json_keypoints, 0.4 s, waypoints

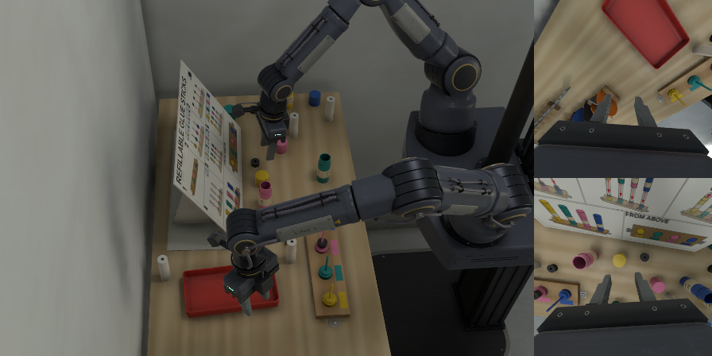R 530 -128 125, 8 2 -100, 21 -98 -1, 42. L 591 351 182, -9 9 -99, -74 -67 0, 42. Base. Camera 636 1059 1430, -6 -64 -77, -100 7 1
{"right": {"points": [521.0, -130.7, 245.1, 523.5, -97.6, 125.7, 536.8, -158.1, 125.2]}, "left": {"points": [601.4, 339.5, 300.9, 568.3, 329.9, 181.9, 613.8, 371.6, 181.8]}, "base": [0.0, 0.0, 0.000]}

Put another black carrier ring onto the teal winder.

{"right": {"points": [557.4, -187.2, 230.6, 552.2, -156.4, 110.6, 563.8, -217.2, 110.5]}, "left": {"points": [601.4, 339.1, 301.0, 568.2, 329.6, 182.0, 613.8, 371.3, 182.0]}, "base": [0.1, -0.1, 0.001]}
